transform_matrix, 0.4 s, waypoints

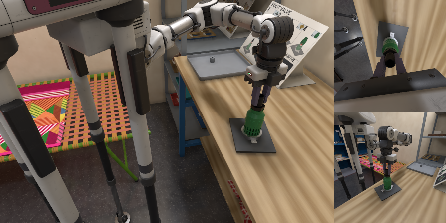R 450 -352 160, 0 0 -100, 90 -43 0, 24. Base. Camera -198 -593 621, 55 56 -62, 69 -72 -4
matrix: 0.430 0.903 -0.005 0.450 0.903 -0.430 0.001 -0.352 -0.001 -0.005 -1.000 0.160; gripper: 0.024
base: 0.000 0.000 0.000

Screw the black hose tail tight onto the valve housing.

matrix: 0.974 0.225 -0.011 0.451 0.225 -0.974 -0.009 -0.352 -0.013 0.006 -1.000 0.160; gripper: 0.000
